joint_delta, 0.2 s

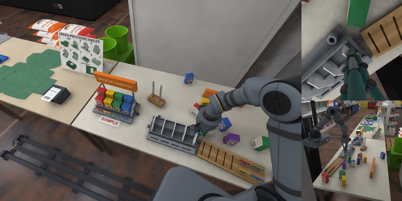R joints 40 -88 34 120 -8 29 28, 401 141 96, 1 1 -100, 22 -98 0, 9. Torso joints 792. Base. Camera 2 207 817, 50 31 -81, 52 -85 0

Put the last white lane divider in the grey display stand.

R502499510500503489503498
